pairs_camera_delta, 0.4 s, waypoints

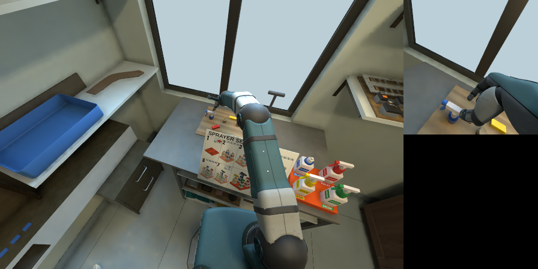R 90 -185 1029, -33 49 81, 34 -74 58, 14, tips 15 27 124, 15 67 125, 6 44 74. Base. Camera 825, 0 -61 -79

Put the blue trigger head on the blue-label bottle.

position x=-14 y=+3 z=+23 rotation rx=+1.0 ry=-0.5 rz=+0.7 grip=+1 thumb thumb_x=+0 thumb_y=+0 thumb_z=+0 index index_x=+0 index_y=+0 index_z=+0 middle middle_x=+0 middle_y=+0 middle_z=+0 | base forward=+0 left=+0 turn_left=+0.0
